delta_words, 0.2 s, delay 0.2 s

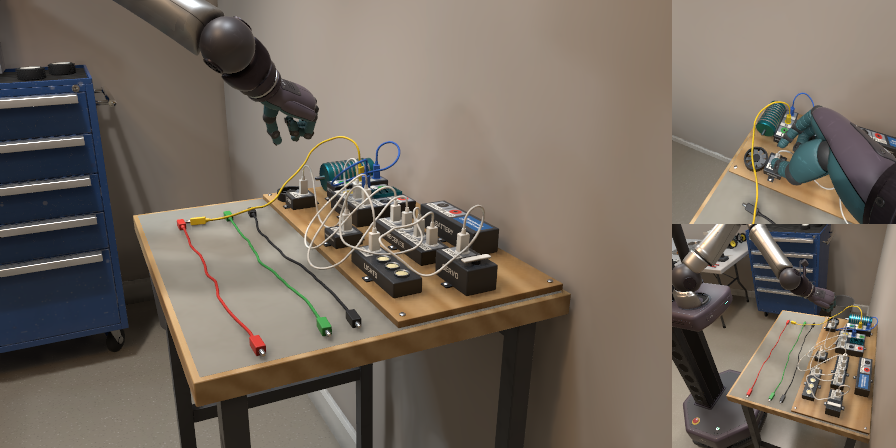R -88 227 1072, -16 86 48, 91 -6 41, 8, tips 15 30 125, 16 63 125, 6 44 74, -10 40 66, -21 39 59. Base. Camera 1190, -1 34 94, 100 2 0

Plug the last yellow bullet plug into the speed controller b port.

R left 34 down 6 near 15 tipaway 1 ccw 20 tipleft 2t500501500i500500500m500500500r500500500l500500500 B500500500
